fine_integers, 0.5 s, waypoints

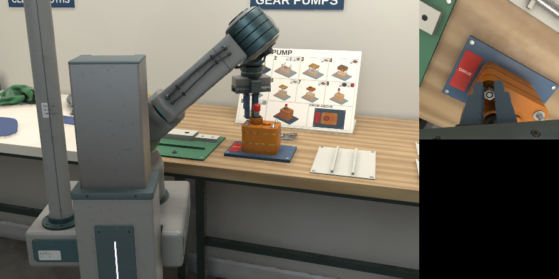R 379 -309 105, 0 0 -100, 29 -96 0, 12. Camera -1068 -212 492, 95 2 -31, 2 -100 -1
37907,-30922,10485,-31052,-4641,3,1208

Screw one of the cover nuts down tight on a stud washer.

37920,-31449,10564,-30210,8519,-12,0
